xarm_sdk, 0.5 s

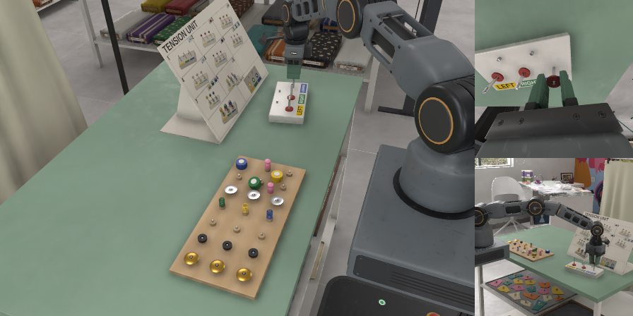R 483 -466 80, 0 0 -100, 21 -98 0, 22. Base. Camera 153 664 701, 33 -70 -63, -92 -40 -4
arm.set_servo_cartesian([483.4, -466.4, 79.8, -179.9, -0.1, 12.3])
arm.set_gripper_position(203)
base.move(0.0, 0.0, 0.0)

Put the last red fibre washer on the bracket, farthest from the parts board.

arm.set_servo_cartesian([483.4, -466.6, 45.1, -180.0, -0.2, 12.3])
arm.set_gripper_position(149)
base.move(0.1, 0.0, 0.0)
